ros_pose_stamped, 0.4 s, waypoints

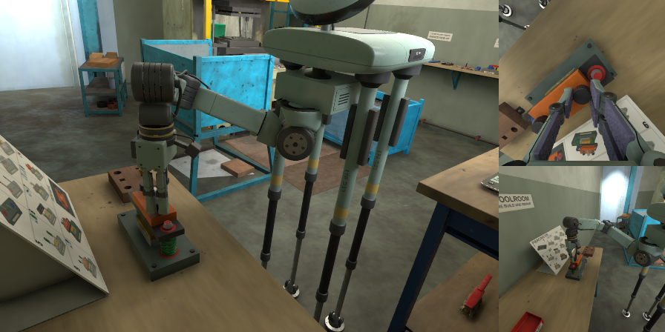R 693 3 140, 0 0 -100, 78 63 0, 25. Base. Camera 1000 522 523, -67 -60 -44, -69 72 7
pose: {position: {x: 0.6928, y: 0.0034, z: 0.1403}, orientation: {x: 0.430, y: 0.903, z: -0.001, w: 0.001}}
gripper: {position: 0.0250}
base: {forward: 0.0000, left: 0.0000, turn_left: 0.000}

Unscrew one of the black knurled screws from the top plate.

pose: {position: {x: 0.6931, y: 0.0046, z: 0.1404}, orientation: {x: -0.044, y: 0.999, z: 0.000, w: 0.002}}
gripper: {position: 0.0148}
